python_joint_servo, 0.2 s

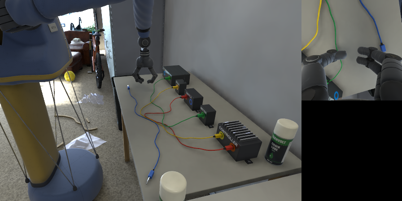R joints 105 14 -119 113 -62 3 28, 638 34 63, 1 0 -100, -93 37 -1, 26, tips 0 -25 158, 15 24 160, -15 24 160. Torso joints 733. Base. Camera 583 -1172 571, 7 88 -47, 100 -7 1
arm.servo_j([1.834, 0.250, -2.078, 1.969, -1.074, 0.055, 0.484])
arm.gripper.move(0.026)
arm.move_thumb(0.000, -0.025, 0.158)
arm.move_index(0.015, 0.024, 0.160)
arm.move_middle(-0.015, 0.024, 0.160)
torso.move(0.733)
base.move(0.000, 0.000, 0.000)

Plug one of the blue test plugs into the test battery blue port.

arm.servo_j([1.845, 0.219, -2.092, 2.042, -1.046, 0.032, 0.345])
